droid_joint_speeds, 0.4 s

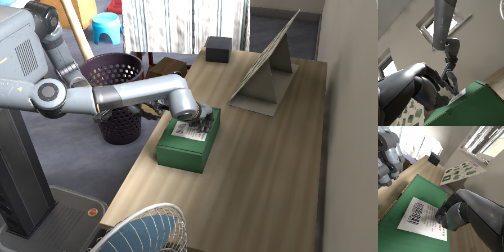R joints 80 0 -46 28 89 -61 -51, 680 143 102, 2 9 -100, 17 98 9, 0, tips 15 44 122, 24 50 124, 6 50 124, -13 51 121. L joints -10 22 -33 115 -81 -41 89, 534 129 136, 84 9 -53, -53 -4 -85, 22, tips 17 -28 124, 25 -66 125, 6 -66 124, -14 -66 121. Torso joints 646. Base. Camera 1008 -765 926, -28 71 -64, 93 36 -2

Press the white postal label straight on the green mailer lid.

[-0.14, 0.21, -0.05, 0.51, -0.11, -0.03, 0.30, 1.00, 0.000, 0.000, 0.000, 0.000, 0.000, 0.000, 0.000, 0.000, 0.000, 0.000, 0.000, 0.000, -0.18, 0.17, 0.13, 0.23, 0.15, 0.10, -0.04, 0.77, 0.000, 0.000, 0.000, 0.000, 0.000, 0.000, 0.000, 0.000, 0.000, 0.000, 0.000, 0.000, 0.000, 0.000, 0.000, 0.000]
